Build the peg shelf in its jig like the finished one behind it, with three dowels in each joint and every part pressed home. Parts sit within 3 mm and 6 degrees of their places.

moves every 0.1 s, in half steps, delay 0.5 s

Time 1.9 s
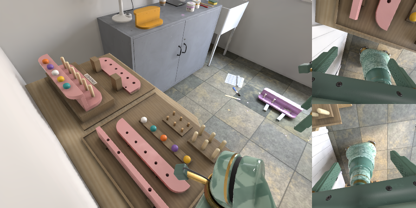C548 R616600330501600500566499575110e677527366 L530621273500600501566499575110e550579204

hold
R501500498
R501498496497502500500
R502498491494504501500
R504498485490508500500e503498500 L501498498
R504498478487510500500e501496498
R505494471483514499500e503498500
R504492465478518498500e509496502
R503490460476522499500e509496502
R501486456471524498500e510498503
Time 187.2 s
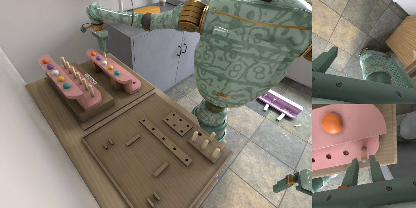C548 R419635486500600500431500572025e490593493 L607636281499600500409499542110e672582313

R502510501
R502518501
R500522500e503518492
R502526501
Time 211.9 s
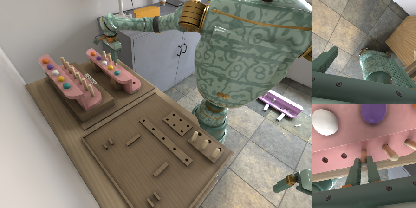C548 R440641465499600500431500572015e503598499 L608636281499600500409499542110e672582313

R500480500
R501462498500500500510e494476508
R511446483e490466510
R519440462e484456511
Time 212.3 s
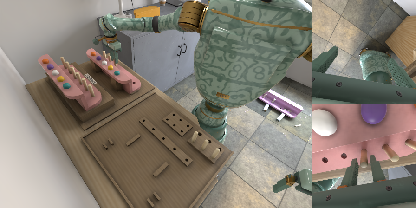C548 R440641465500600499431501572027e503598499 L607636281499600500409499542110e672582313

R532448439e481454508
R541462421500500500500e476456502
R548478411e471468492
R549486407e462474483
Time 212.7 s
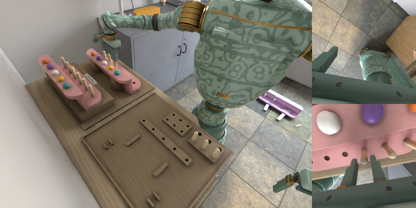C548 R440637465500600499431501572037e503595500 L607636281499600500409499542110e672582313

R549492407e456476476
R551498405e452474473
R551500408e447472464
R552498406e439476451
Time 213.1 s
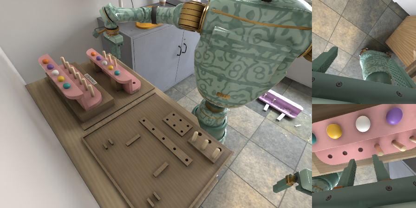C548 R447626452500600500431500572037e499585502 L607636281499600500409499542110e672582313

R552498406e437476441
R554500408e437474434
R557500410
R561498411
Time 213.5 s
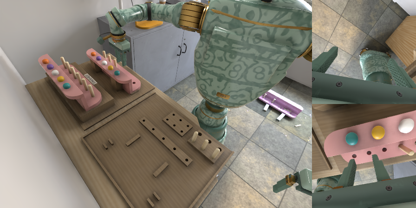C548 R458624432500600500431500572037e489579497 L607636281499600500409499542110e672582313

R563498412
R563498415
R568498416
R571498418497500500500
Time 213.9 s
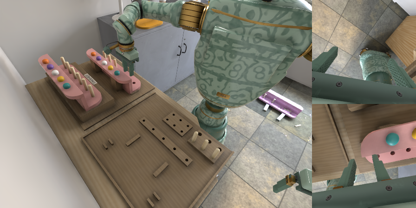C548 R470624412500600501431500572037e476573484 L607636281499600500409499542110e672582313

R571498421e483462375
R573498422
R576498425
R580498426
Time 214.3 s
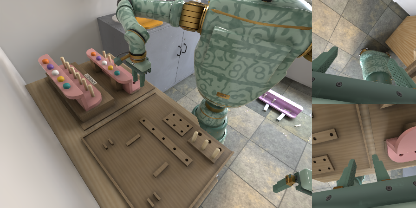C548 R483624393500600501431500572037e463564463 L607636281499600500409499542110e672582313

R581498428
R581500431
R582502430
R582504430
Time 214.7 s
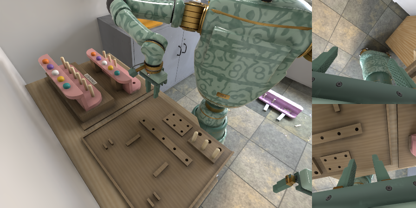C548 R499624377500600501431499572037e459556436 L607636281499600500409499542110e672582313

R581510431
R579520434
R567530443
R553538455
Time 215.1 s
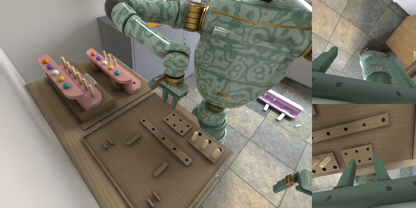C548 R517624362500600501431499572037e465552409 L607636281499600500409499542110e672582313

R532540472
R514534485
R502518494
hold
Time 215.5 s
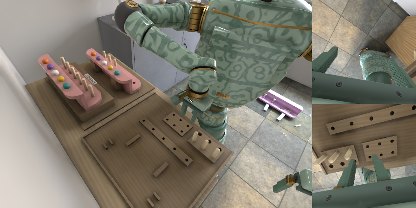C548 R534627347500600501431499572037e478551387 L607636281499600500409499542110e672582313

hold
R500500500
hold
hold
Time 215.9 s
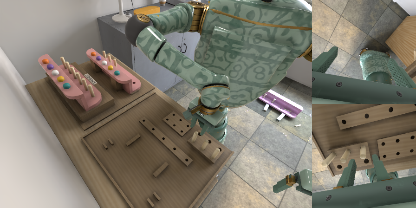C548 R542635341500600501431499572037e485557379 L607636281499600500409499542110e672582313

R500512500
R500524500
R500528500
R500524500
R502516501
hold
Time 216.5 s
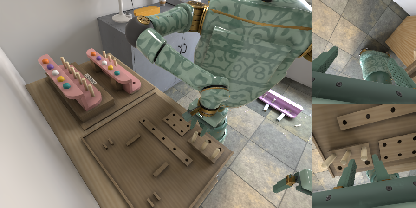C548 R542636340500600500431500572037e485558379 L607636281499600500409499542110e672582313

hold
R499500502500500500464
hold
hold
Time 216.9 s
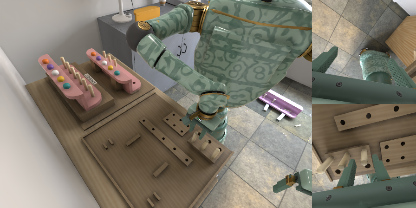C548 R542642340500600500431500572037e486561378 L607636281499600500409499542110e672582313

hold
hold
hold
R500480500
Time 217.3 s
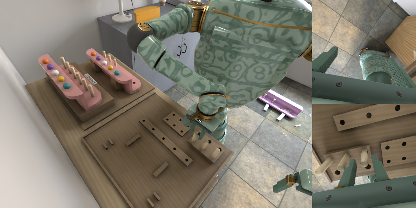C548 R543643340500600500431500572019e486562378 L607636281499600500409499542110e672582313

R499458502
R496434505
R491418511
R474412523
R456416537
R442430549
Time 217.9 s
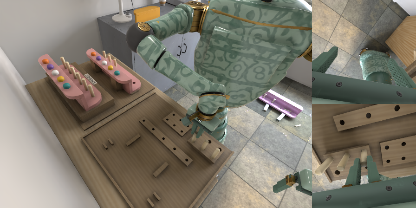C548 R542641340500600500431500572015e486561378 L607636281499600500409499542110e672582313

R429448559e445478584
R420466564e441496596
R417480568
R416490569
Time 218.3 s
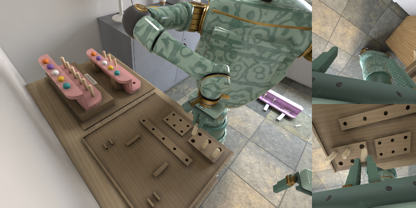C548 R539625343500600499431500572015e482549383 L607636281499600500409499542110e672582313

R416496569
R418500570
R418502573
R419502576
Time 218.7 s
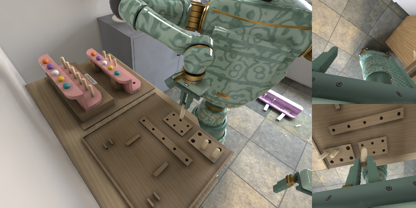C548 R525613354500600499431501572015e470544401 L607636281499600500409499542110e672582313

R422502578
R426502579
R428502583
R431502586
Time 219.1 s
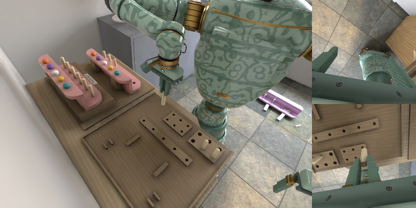C548 R507611369500600499431501572015e461548426 L607636281499600500409499542110e672582313

R433500587
R438500591
R439502595e557558587
R445502597
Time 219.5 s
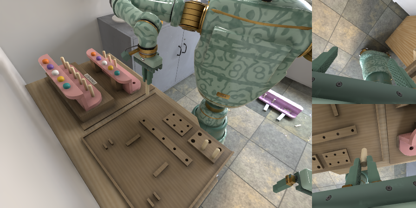C548 R490611385500600499431501572015e461558453 L607636281499600500409499542110e672582313

R450502598e562526570
R451504599e563508566
R455508601e566504561
R455514601e565508553
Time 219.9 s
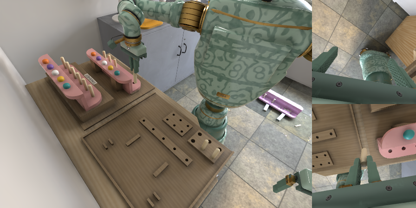C548 R475611404500600498431501572015e470570476 L607636281499600500409499542110e672582313

R456526600e561514542
R460544591
R464558579
R474570560
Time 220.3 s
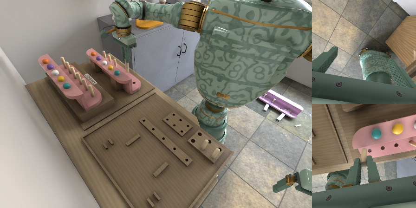C548 R464612424500600499431501572015e483578492 L607636281499600500409499542110e673582313

R485572539e530560493
R493560519503500500500e518540493
R497542508e508514499
R500522503e506502502
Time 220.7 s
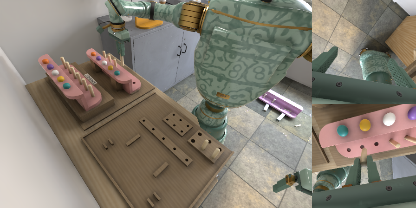C548 R455618445500600499431501572015e497582501 L607636281499600500409499542110e673582313

Re505498504
hold
hold
R498510499
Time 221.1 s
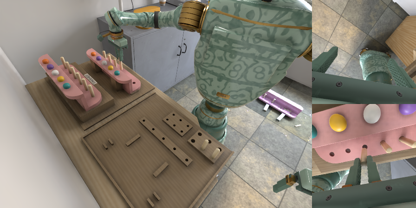C548 R451632454500600499431501572015e503593501 L607636281499600500409499542110e672582313

R498522499
R500526500
R502524501
R500522500e504504501
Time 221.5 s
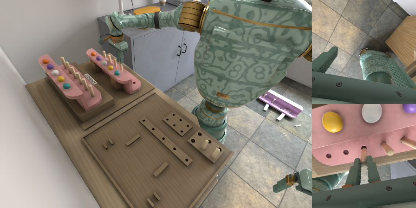C548 R451635454500600500431500572015e504593502 L607636281499600500409499542110e672582313

R500518500e503498502
R502516501e504502501
hold
R499516502
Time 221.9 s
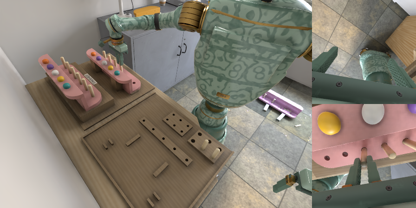C548 R450639454500600500431500572015e504595501 L607636281499600500409499542110e672582313

hold
hold
R502508501
R502502501500500500512
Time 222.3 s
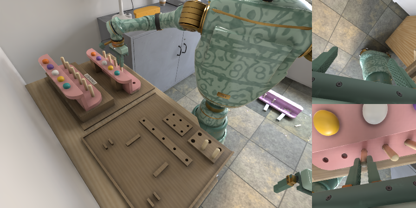C548 R450641454499600500431499572015e505595501 L608636281499600500409499542110e672582313

hold
R500496500
R500478500
R502460497500500500510
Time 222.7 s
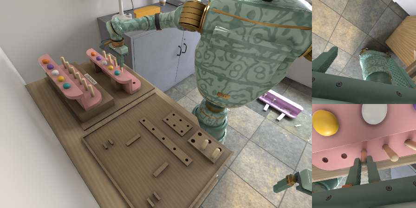C548 R450641454499600500431500572015e505595501 L608636281499600500409499542110e672582313

R510450477e481464505
R520450455e471464498
R532462429e459464488
R541474411e449464481
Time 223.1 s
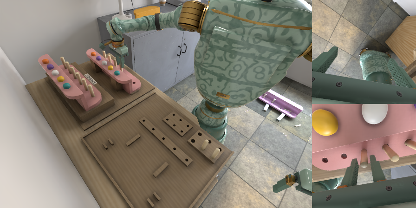C548 R450641454499600500431500572027e505594501 L607636281499600500409499542110e672582313

R545484403e439466468
R547490400e433470459
R547496400e429472448
R549498401e428470439
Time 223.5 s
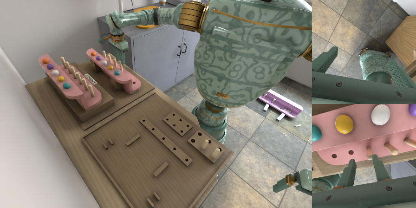C548 R453631449499600500431500572037e501587502 L607636281499600500409499542110e672582313

R550498402e428468427
R555498403
R558498406
R564500408
